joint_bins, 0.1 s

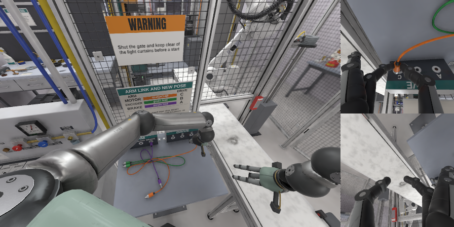R joints 104 57 -116 135 -69 -24 74, 451 -251 1084, 34 0 -94, 0 100 0, 29, tips 0 -24 145, 23 98 133, 0 22 147, -23 98 133. L joints 68 8 -87 68 -75 -45 76, 632 40 959, 40 16 -90, -37 93 0, 9, tips 0 14 144, 23 -85 142, 0 -13 146, -23 -87 142. Torso joints 907. Base. Head 21 42. Camera 134 28 1640, 69 27 -67, 37 -93 0

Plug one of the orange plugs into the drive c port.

128 128 128 128 128 128 128 58 128 128 128 128 128 128 128 128 128 128 128 128 127 122 129 114 130 128 131 0 128 128 128 128 128 128 128 128 128 128 128 128 128 128 128 128 128 128
